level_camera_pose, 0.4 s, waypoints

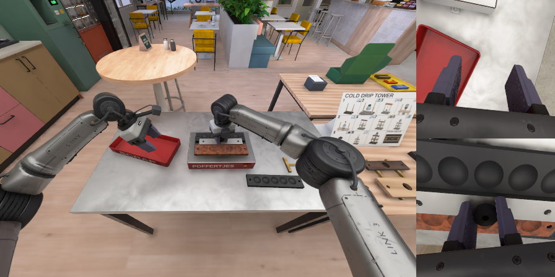R 59 473 412, 0 100 0, 96 0 29, 27. L -204 392 330, 45 89 1, 1 0 -100, 57. Base. Head 0 49. Camera 591, 0 75 66, 100 0 0
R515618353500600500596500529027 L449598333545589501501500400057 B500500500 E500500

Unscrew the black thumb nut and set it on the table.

R515618353500600500542500591000
